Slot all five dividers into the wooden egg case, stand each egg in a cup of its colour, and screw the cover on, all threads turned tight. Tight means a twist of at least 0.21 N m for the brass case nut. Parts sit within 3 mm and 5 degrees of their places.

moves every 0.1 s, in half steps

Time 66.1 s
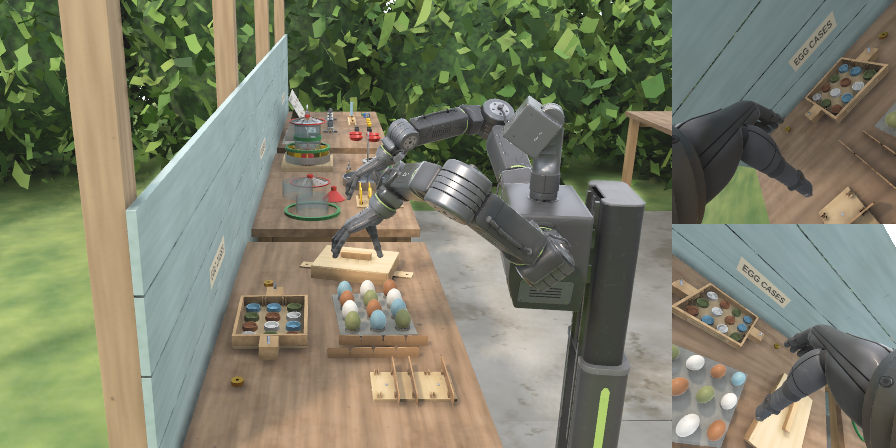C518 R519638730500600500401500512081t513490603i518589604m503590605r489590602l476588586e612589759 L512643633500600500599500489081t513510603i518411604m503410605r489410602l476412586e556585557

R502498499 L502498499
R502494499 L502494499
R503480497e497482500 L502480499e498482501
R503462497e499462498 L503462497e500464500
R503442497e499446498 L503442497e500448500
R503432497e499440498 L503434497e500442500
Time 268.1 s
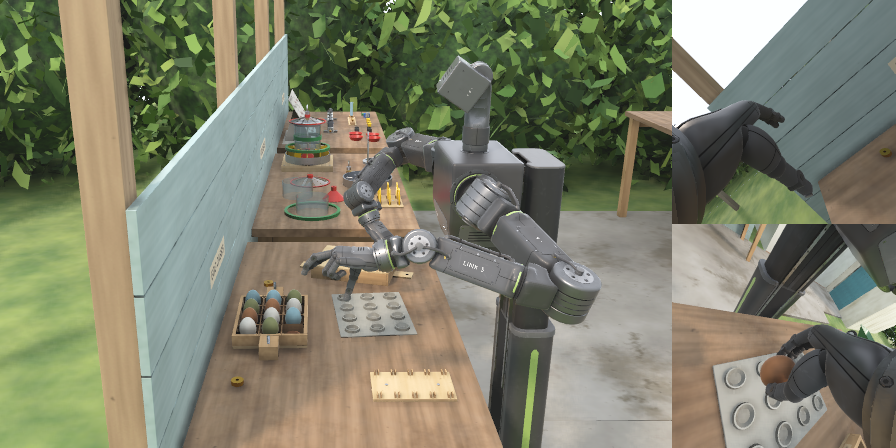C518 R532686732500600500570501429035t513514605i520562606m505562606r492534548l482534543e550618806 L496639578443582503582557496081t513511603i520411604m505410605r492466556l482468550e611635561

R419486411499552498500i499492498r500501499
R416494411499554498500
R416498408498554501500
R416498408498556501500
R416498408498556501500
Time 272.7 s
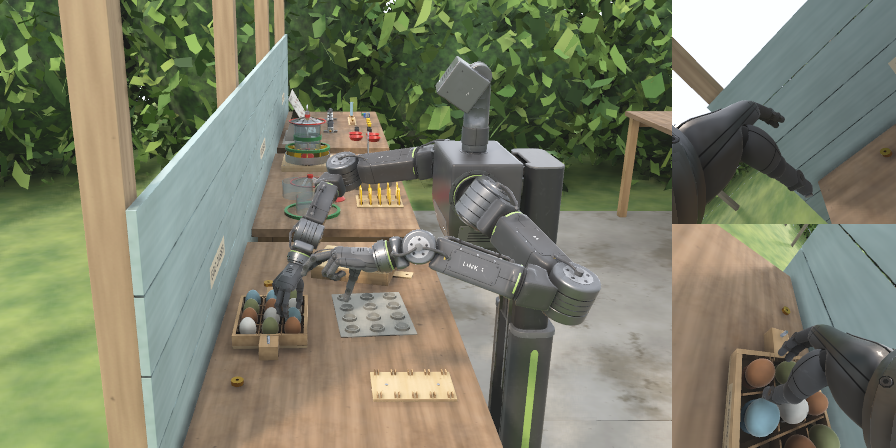C518 R470695670498600501447500415047t514509605i520568605m506569605r491535550l482534544e504627756 L496639577443582503582557496081t513511603i520411604m505410605r492466556l482468550e611635561

R464452607500494500500i500502500r500499506l500499503
R456474629500492500500
R452488640500492500500t500501500m499500500l501500501
R453494645500492500500t500501500m500499500r500500502l501500501
R459498648500492500500l501500503e544494575
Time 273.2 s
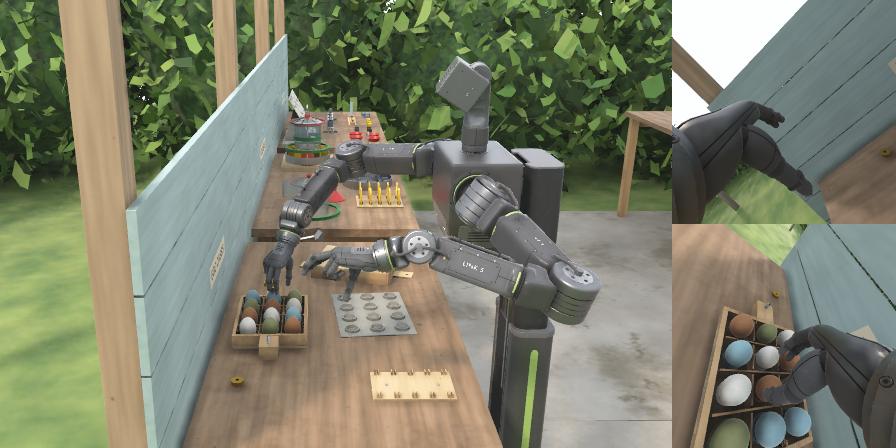C518 R461690695499600501451500413049t513509605i520570605m505570605r491534555l482533548e510621772 L496639578443582503582557496081t513511603i520411604m505410605r492466556l482468550e611635561

R468498650500490500500t500505500i499497500m500497500l500500502
R478498653500490500500t500501500i500498500m500499500l500500502
R491498653499490498500t500504500i500497500m500498500
R502500654499488498500t500501500i500499500
R517498652500488500500t499500500m500499500e568506566
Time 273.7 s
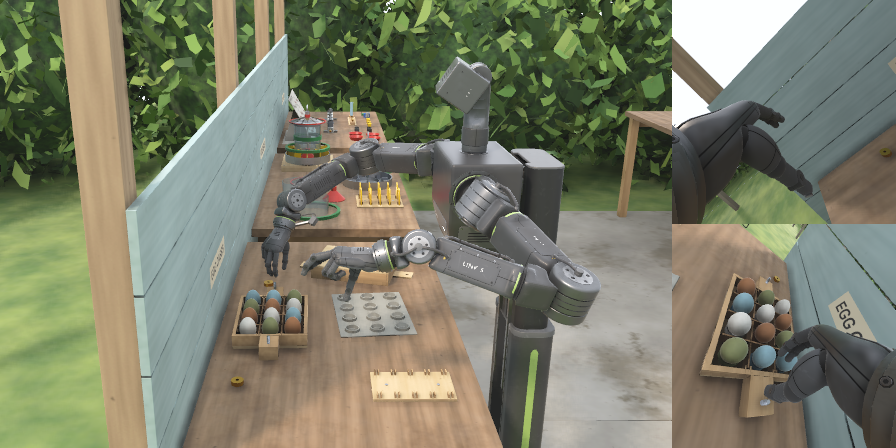C518 R458690725499600500457500410043t513512605i520567605m505568606r491534555l482533550e522622787 L496639578443582503582557496081t513511603i520411604m505410605r492466556l482468550e611635561

R529498652500488500500e571500564
R544498648500490500500
R557498642500490500500t500500499i500499500m500499500
R571500636502490499500
R581500630502488499500t500501500
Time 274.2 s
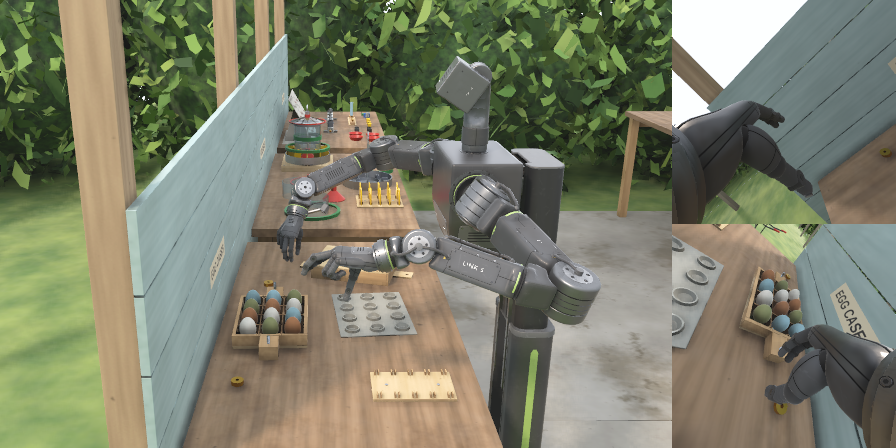C518 R467690753499600500464500407042t512512604i520567605m505567606r491534555l482533550e537622799 L496639578443582503582557496081t513511603i520411604m505410605r492466556l482468550e611635561

R593500623502488499500
R603498615499490498500
R611498606499490498500t500505500i500497500m500497499
R619500597499490498500t500501500i500499500m500499500
R625500592502490499500t500505500i500498500m500497500
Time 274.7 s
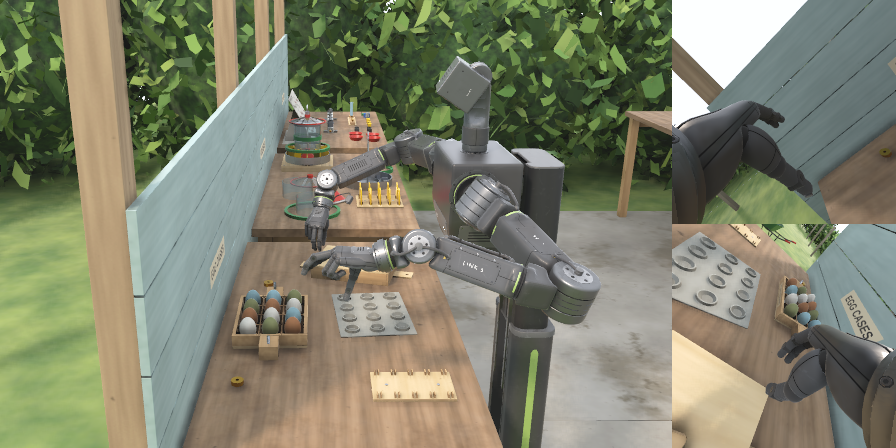C518 R488690775499600500470499405038t513514605i520565605m505565605r491534555l482533550e558619808 L496639578443582503582557496081t513511603i520411604m505410605r492466556l482468550e611635561

R630500585502492499500t500499500m500500501
R631502581500492497500t500499500
R625506576500492497500m500501500
R600522558
R567536538
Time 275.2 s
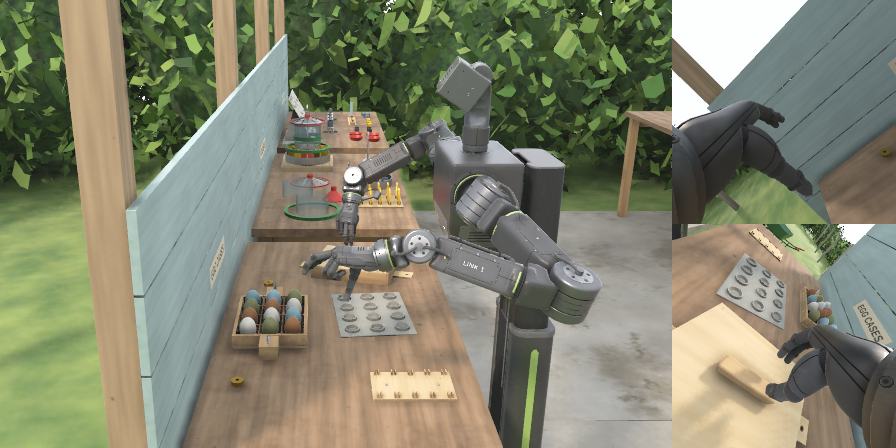C518 R511692789500600500475500403038t512514605i520564605m505565606r491534555l482533550e577612811 L496639578443582503582557496081t513511603i520411604m505410605r492466556l482468550e611635561

R535534520
R516522510500498500500
hold
hold
hold
hold
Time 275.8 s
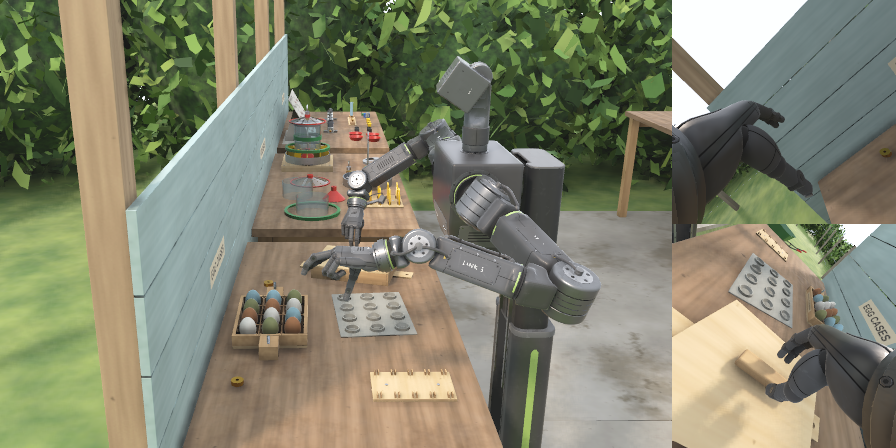C518 R514696791500600500476500403038t512514605i520564605m505565606r491534555l482533550e578612811 L496639578443582503582557496081t513511603i520411604m505410605r492466556l482468550e611635561

hold
hold
R500498497
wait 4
R502520499t500501500m500499500
R502538499t500503500i500497500m500497500
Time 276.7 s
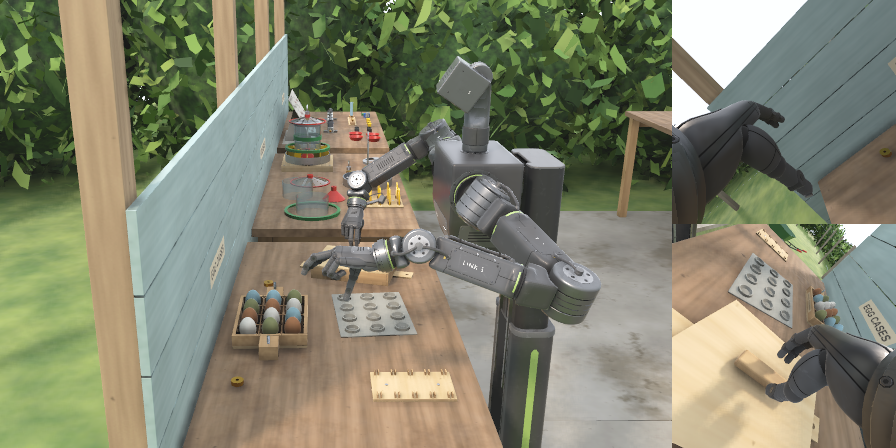C518 R514696791500600500476500403038t512514605i520564605m505565606r491534555l482533550e578612811 L496639578443582503582557496081t513511603i520411604m505410605r492466556l482468550e611635561

R502550499t500505500i500495500m500495500
R502550499t500505500i500495500m500494500
R502536499t500505500i500495500m500494500
R503520500502500499500t500504500i500495500m500494500
Rt500504500i500495500m500494500
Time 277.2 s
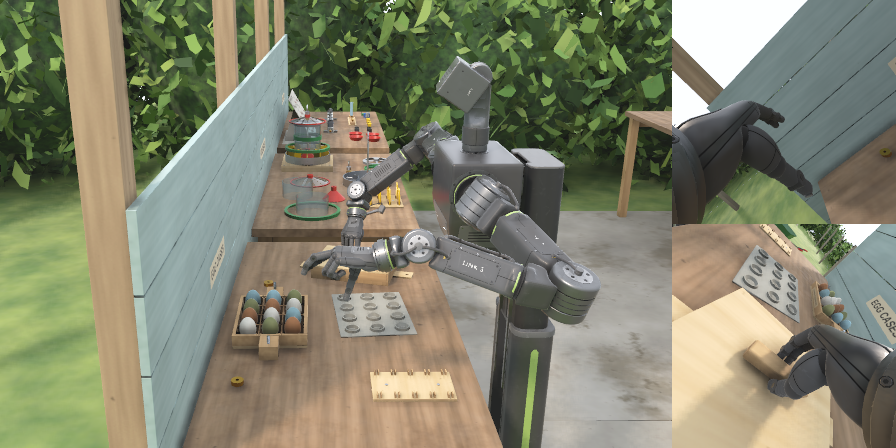C518 R514704791500600500476500403024t513520605i520557605m505557606r491534555l482533550e574615811 L496639578443582503582557496081t513511603i520411604m505410605r492466556l482468550e611635561

Rt500505500i500495500m500494500
Rt500505500i500495500m500499500
Rt500502500i500498500m500498499
Rt501508498i499496499m500495498r500500499l500500499
Rt501513496i499494498m500492497r500500497l501500498
Rt501515495i499493497m499492496
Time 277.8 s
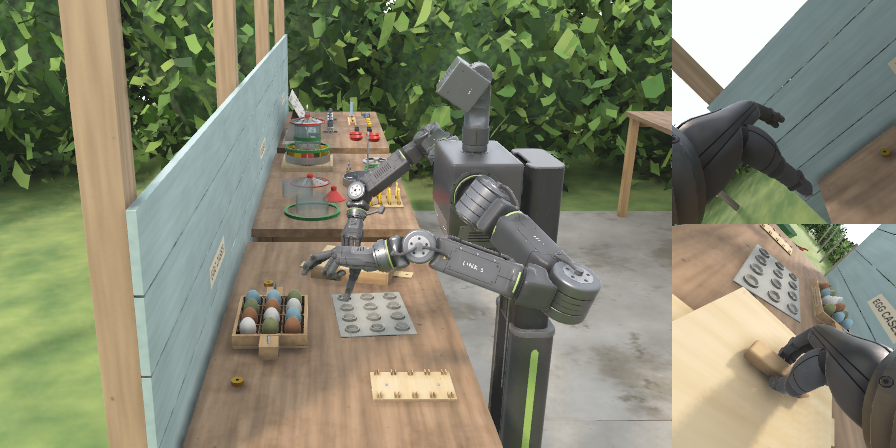C518 R514705791500600500476500403018t513524605i520554606m506554606r491534554l482533549e574615811 L496639578443582503582557496081t513511603i520411604m505410605r492466556l482468550e611635561

Rt501516495i499491497m499490496l501500498
Rr500500498l501500498
Rm500491497r500500498
R500494500r500500498l500500498
R500474500
R502448499r500500498l500500498
R502422499e543484501
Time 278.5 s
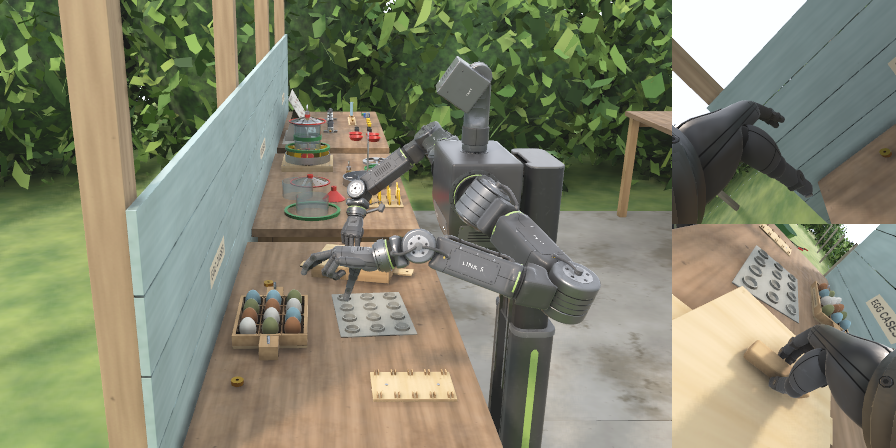C518 R514702791500600500476500403017t513523605i520553605m506553606r492533550l482533545e575614811 L496639578443582503582557496081t513511603i520411604m505410605r492466556l482468550e611635561

R502404496e548484502
R498394491500504500500r500501498l500501499
R491394479500508500500
R475412451499518498500
R459432422497528500500
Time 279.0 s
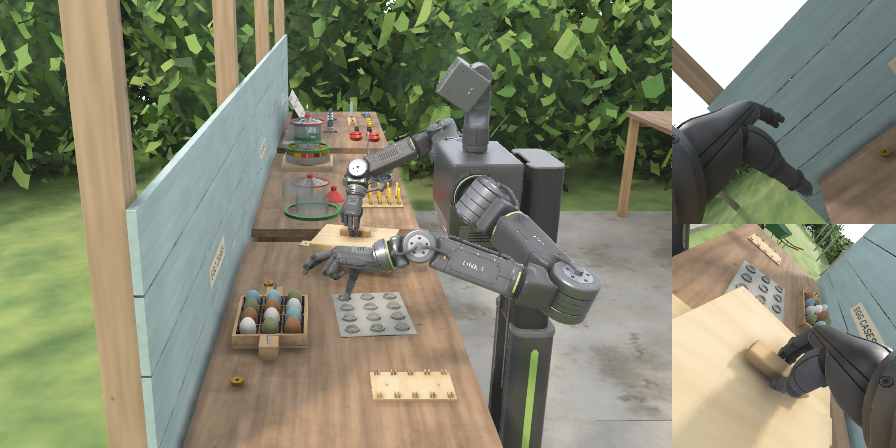C518 R512683788500600501472501404017t513523605i520553605m506553606r492534548l482534544e583611810 L496639578443582503582557496081t513511603i520411604m505410605r492466556l482468550e611635561

R442458395498536501500
R435478380498542501500
R430490371498544501500
R429494367498546501500
R429496364498546501500
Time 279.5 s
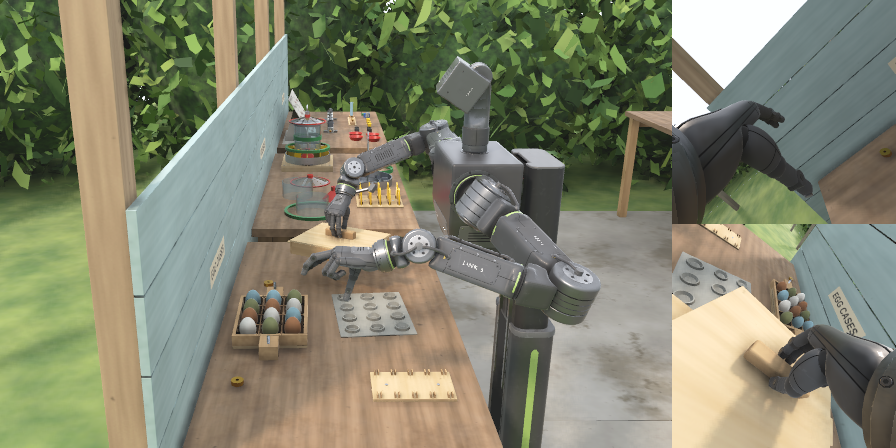C518 R500679767501600501448501415017t513523605i520553605m506553606r492534548l482534544e575612811 L496639578443582503582557496081t513511603i520411604m505410605r492466556l482468550e611635561

R429496364498548504500
R429496364498548504500
R426496364498548504500e378536471
R426496364498548504500e366538457
R426496364498548504500e359538442
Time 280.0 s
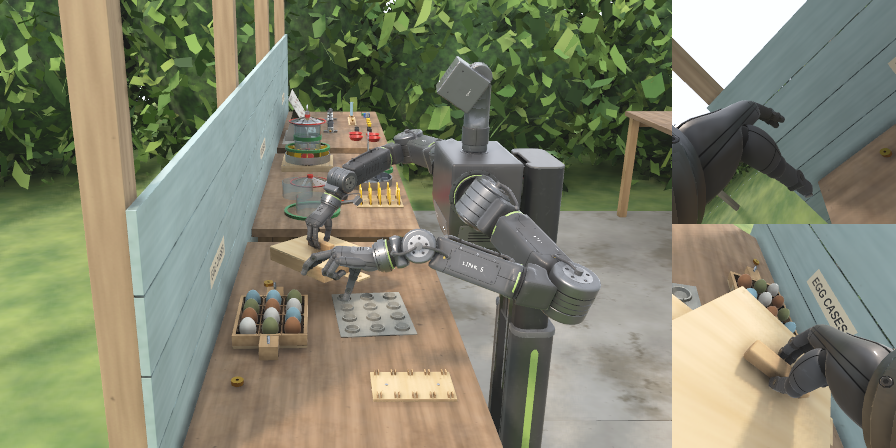C518 R485679741501600501424501436017t513523605i520553605m506553606r492534548l482534544e554619807 L496639578443582503582557496081t513511603i520411604m505410605r492466556l482468550e611635561

R428496365498548504500e361544428
R426496366498548504500e362544414
R428496365500548503500
R428498365500548503500
R428496365500548503500
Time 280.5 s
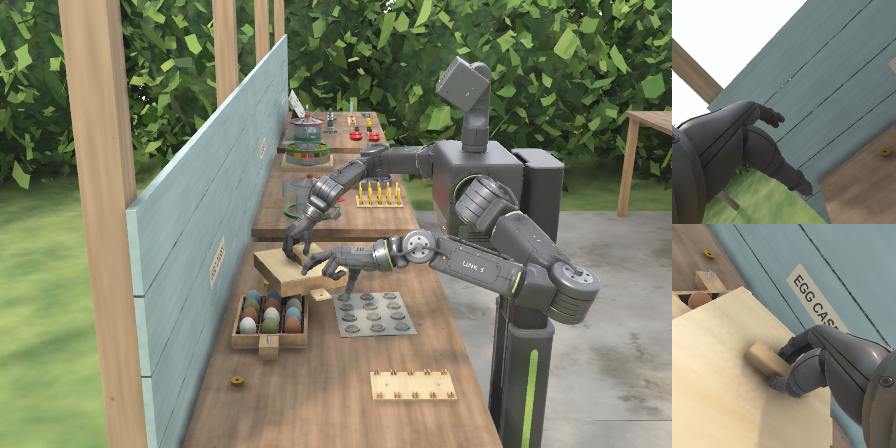C518 R470679715501600500407501463017t513523605i520553605m506553606r492534548l482534544e527628791 L496639578443582503582557496081t513511603i520411604m505410605r492466556l482468550e611635561

R429498367500546503500e387522357
R433508371498544501500e398496354
R440522383501542502500e411474358
R454536413501532502500e437474386
R472546448t502516495r500501499l500501499e462488420
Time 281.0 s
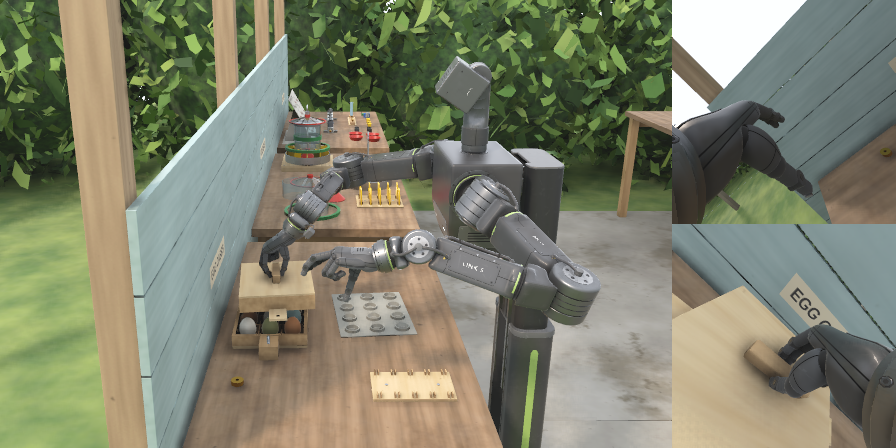C518 R457681691501600500400501491017t513523605i520553605m506553606r492534548l482534544e508628764 L496639577443582503582557496081t513511603i520411604m505410605r492466556l482468550e611635561

R488538476500510503500
hold
R500508500
hold
hold
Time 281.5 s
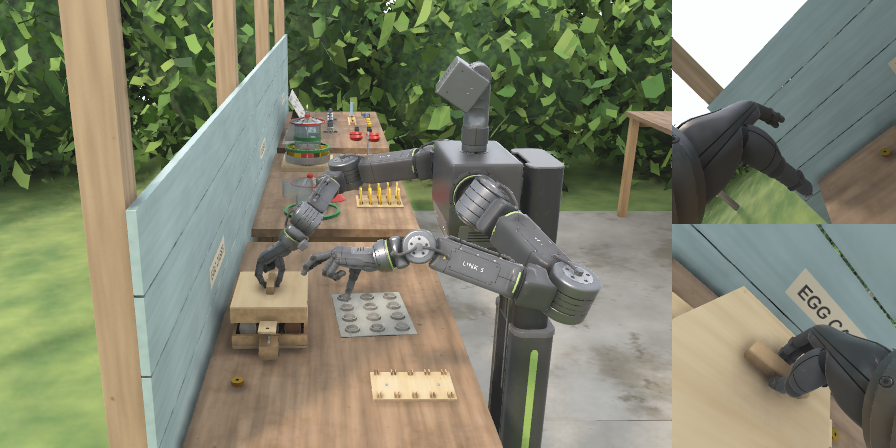C518 R455686688500600499400500495017t513523605i520553605m506553606r492535547l482535543e506628759 L496639578443582503582557496081t513511603i520411604m505410605r492466556l482468550e611635561

hold
hold
hold
R504496505
hold
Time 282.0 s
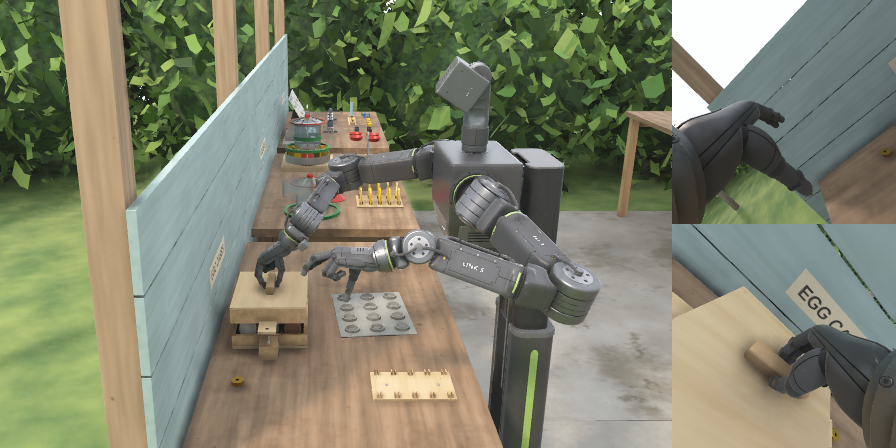C518 R455686688500600499400500495017t513523605i520553605m506553606r492535547l482535543e506628759 L496639577443582503582557496081t513511603i520411604m505410605r492466556l482468550e611635561

R504496505
hold
hold
R501498504
R501500504500498500500t501514496i499493498m499492497r500501500
R499500506t501513496i499494498m499493497
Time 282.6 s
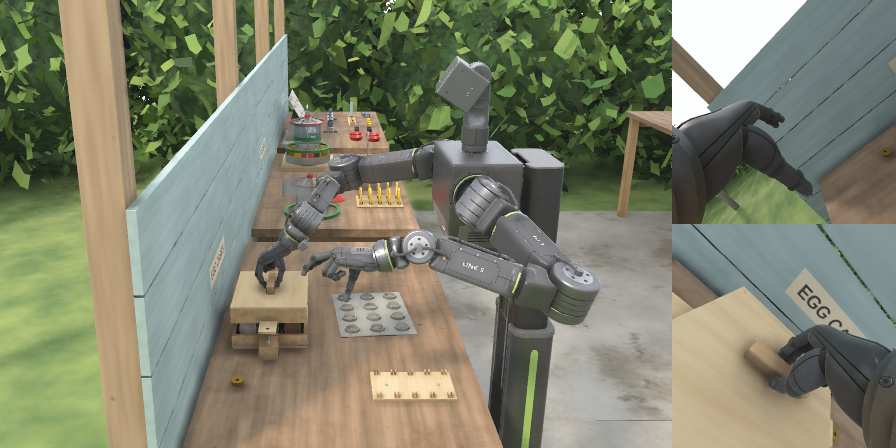C518 R455687688500600499400500495017t513523605i520553605m505553606r492535547l482535543e506628760 L496639577443582503582557496081t513511603i520411604m505410605r492466556l482468550e611635561

R501500507t501512497
Rt501511497i499494499m500494498
Ri499495499
R503498503
Rt501510497
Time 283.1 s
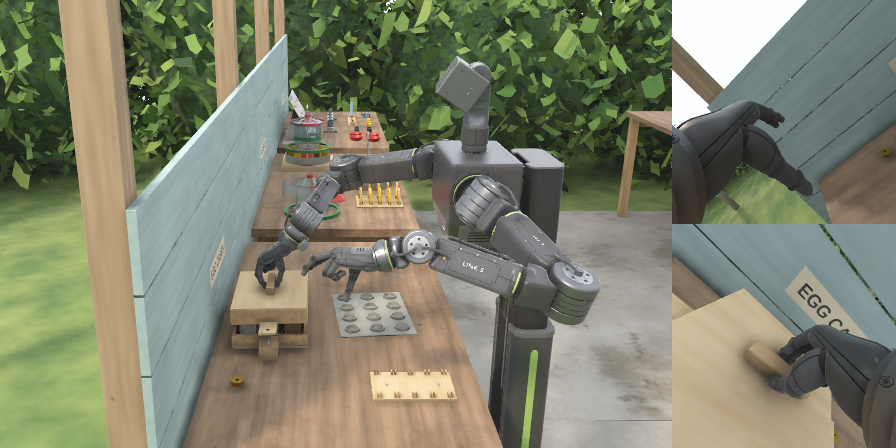C518 R455687689500600500400500494018t513523605i520554606m505553606r492536547l482535543e506628760 L496639577443582503582557496081t513511603i520411604m505410605r492466556l482468550e611635561

hold
hold
R503500500
R502502499500498500500
R502502499
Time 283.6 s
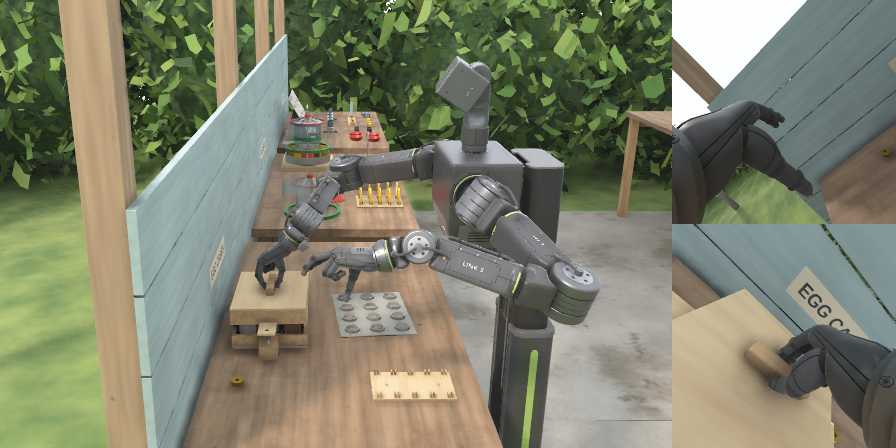C518 R455687689500600500400500494018t513523604i520553606m505553606r492536547l482535543e506628760 L496639577443582503582557496081t513511603i520411604m505410605r492466556l482468550e611635561

R502504499
R502508499
R503512500t500510498m500495498
R503514500
R503514503
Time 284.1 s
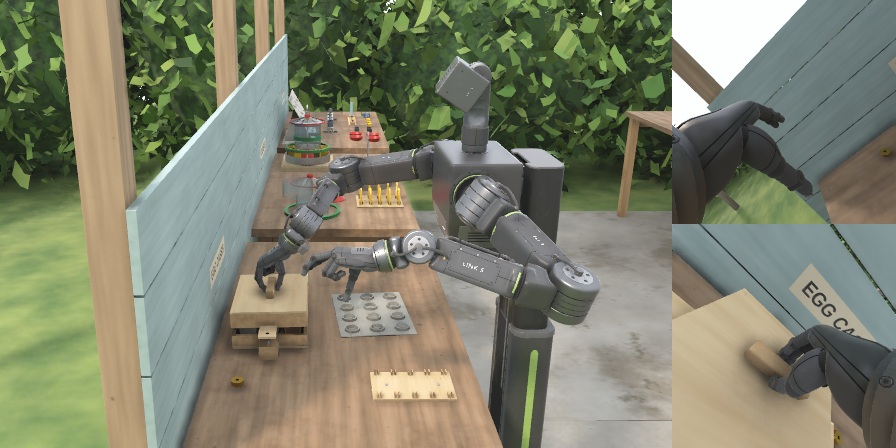C518 R455689688500600500400500494018t513523605i520553606m506553606r492536547l482535543e506630760 L496639577443582503582557496081t513511603i520411604m505410605r492466556l482468550e611635561

hold
hold
hold
hold
R503504500
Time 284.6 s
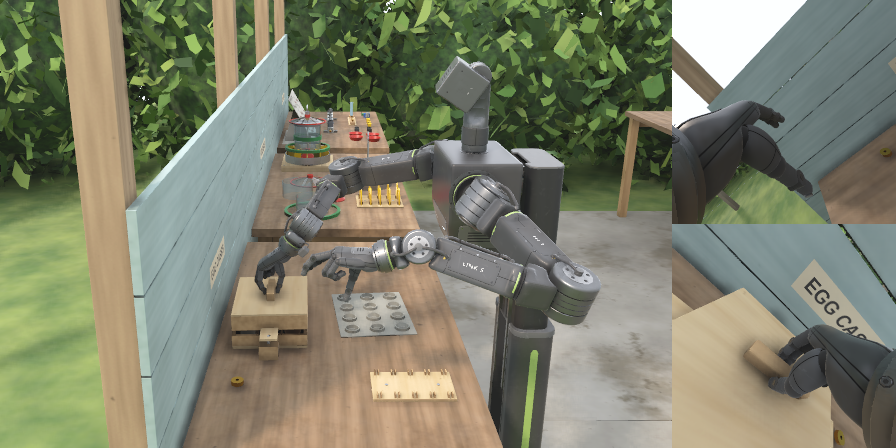C518 R455691688500600500400500494018t513523605i520553606m506553606r492536547l482535543e506630760 L496639577443582503582557496081t513511603i520411604m505410605r492466556l482468550e611635561

R503512500
R503518500
R501520502t500508498i500497499m499496498
Rt500503500i500499500m500499500
Rt500499500i500501500m500501500
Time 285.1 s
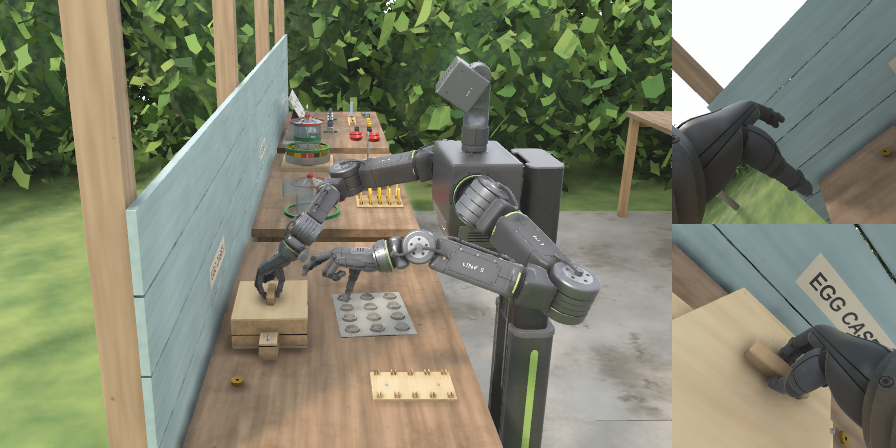C518 R455694688500600500400500494018t513522605i520553606m505553606r492536547l482535543e507632759 L496639577443582503582557496081t513511603i520411604m505410605r492466556l482468550e611635561

R503498503t500499500i500501500
R503496503t500498500i500502500m500502500
R503494503t500498500i500503500m500503500
R501490502t500495500i500506500m500507500r500499501l500500501
R501472502i500507499m500507499r500499504
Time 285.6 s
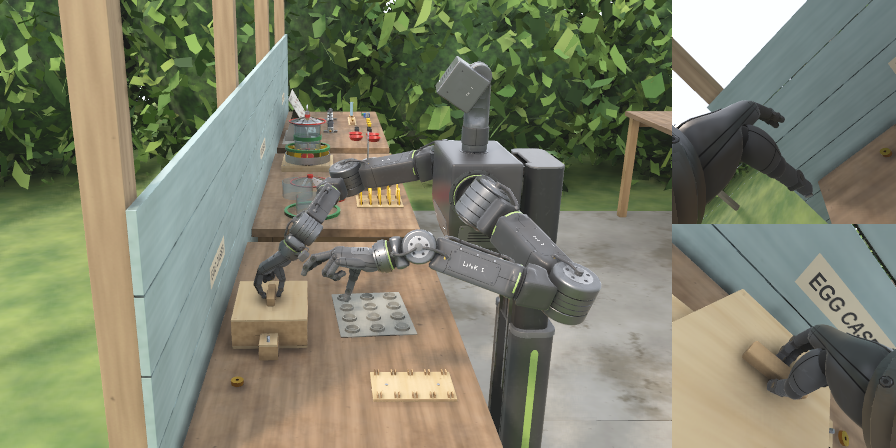C518 R455693688500600500400500494028t513518605i520559606m506559606r492535548l482535543e507632759 L496639577443582503582557496081t513511603i520411604m505410605r492466556l482468550e611635561

R502450506t500501499i500501499m500501499r500499503l500498504e495472507
R500432526500502500500t500499500i500503500m500502500r500499506l500499503e500460526
R495428551500504500500t500499500m500502500l501499505e508456545
R490444586500506500500t500497500r500499504e521464563
R486466615500508500500l501499502e534474579
